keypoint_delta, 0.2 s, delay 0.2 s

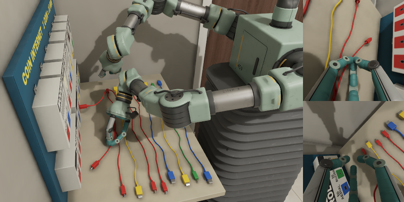R -194 513 943, -34 74 58, 39 68 -62, 21, tips 0 -19 147, 16 9 146, -16 9 146. L -149 636 636, -29 71 -65, -29 -71 -64, 0, tips 0 6 147, 5 -3 147, -6 -3 146. Base. Camera 1504, 0 58 81, 100 0 0

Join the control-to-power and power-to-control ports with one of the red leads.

R474517496545488528529497517t500500500i500500500m500500500 L500461501495488489506514512t500482489i478513483m521513484 B500500500
